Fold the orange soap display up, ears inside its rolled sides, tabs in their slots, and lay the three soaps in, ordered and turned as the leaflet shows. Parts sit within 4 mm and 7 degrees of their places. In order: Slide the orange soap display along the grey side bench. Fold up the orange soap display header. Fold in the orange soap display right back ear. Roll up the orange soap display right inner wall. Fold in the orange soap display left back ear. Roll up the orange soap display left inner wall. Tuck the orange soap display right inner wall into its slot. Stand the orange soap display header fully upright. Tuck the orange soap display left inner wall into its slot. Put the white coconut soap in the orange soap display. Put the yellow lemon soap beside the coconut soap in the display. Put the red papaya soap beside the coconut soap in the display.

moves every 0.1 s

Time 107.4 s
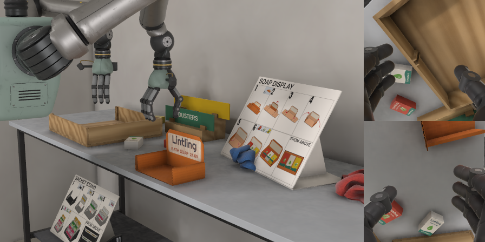C511 R484576661500600500412500452073t500454645i523545647m500545647r477545647e486475591 L426572732500600500503500600079t500549645i523452647m500453647r477452647e357487753

B503562478
B503557480
B503551482
B502547483
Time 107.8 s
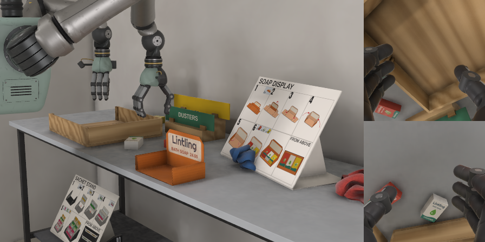C511 R476576679500600500409500458073t500454645i523545647m500545647r477545647e473475607 L422572753500600500510500599079t500549645i523452647m500453647r477452647e355487776

B502540486
B501533488
B501525491
B500517494
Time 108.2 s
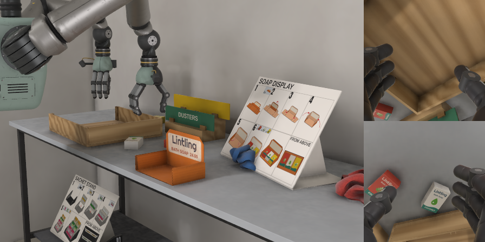C511 R472576687500600500408500461073t500454645i523545647m500545647r477545647e467475617 L421573763500600500513500599079t500549645i523452647m500453647r477452647e355487791

B500508497
hold
hold
hold
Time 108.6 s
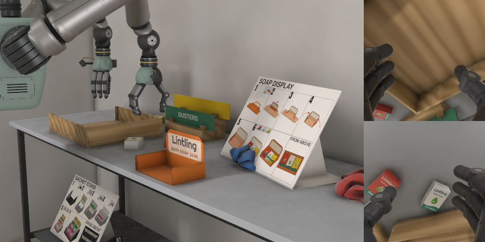C511 R472576688500600500408500462073t500454645i523545647m500545647r477545647e466475618 L421572764500600500514500599079t500549645i523452647m500453647r477452647e355487792

hold
R498500501500497500500
R496502504500482500500
R494504507500466500500
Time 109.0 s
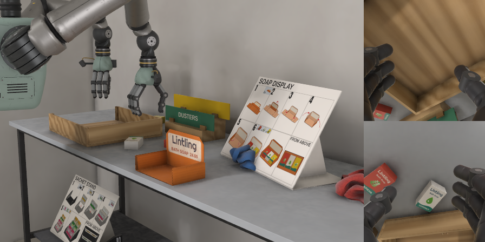C511 R471577689500600500416500445073t500454645i523545647m500545647r477545647e465475619 L421572764500600500514500599079t500549645i523452647m500453647r477452647e354487793

R492504509500459500500
R492505509500458500500e492494516
R492505509500459500500e491494516
R492504510501458500500e491495515
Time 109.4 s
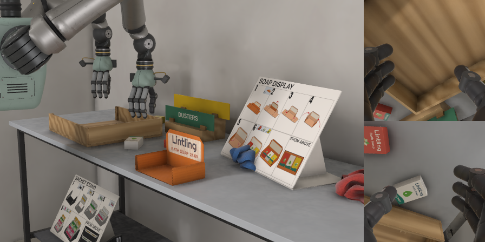C511 R467579694500600499465500406073t500454645i523545647m500545647r477545647e462472626 L421572764500600500514500599079t500549645i523452647m500453647r477452647e354487793

R492505510501457501500e491496516
R492505509500457501500
R492505509500458500500
R492505510501458500500
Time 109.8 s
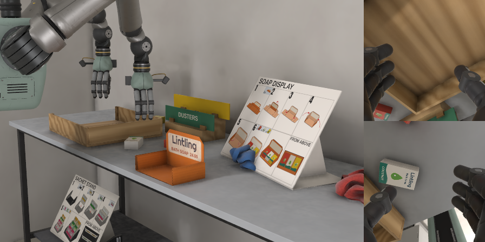C511 R464582699500600499530499405073t500454645i523545647m500545647r477545647e457470633 L421572764500600500514500599079t500549645i523452647m500453647r477452647e354487792

R492505510501458500500
R492504510500458500500
R491506512500457500500
R489508515501458500500
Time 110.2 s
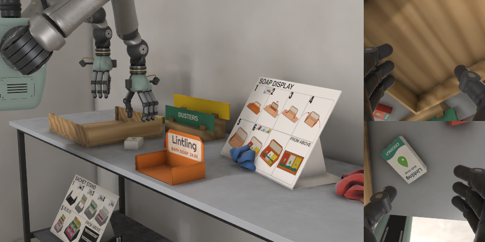C511 R461584704500600499577499436073t500454645i523545647m500545647r477545647e452469640 L421572764500600500514500599079t500549645i523452647m500453647r477452647e354487792

R485510519501458500500e493508522
R483511522500460500500e499515522
R489507514500476500500e502513514
R496502504
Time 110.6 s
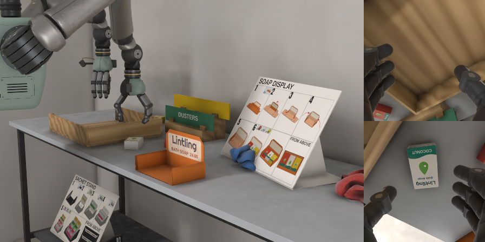C511 R455589712501600499599499483073t500454645i523545647m500545647r477545647e451473648 L421572764500600500514500599079t500549645i523452647m500453647r477452647e355487792

hold
hold
hold
hold
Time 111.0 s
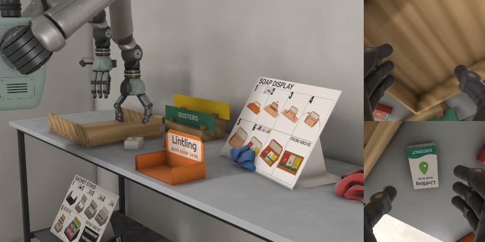C511 R455589712501600500599499484073t500454645i523545647m500545647r477545647e451473648 L421572764500600500514500599079t500549645i523452647m500453647r477452647e355487792

R500499499
R501499498
hold
hold
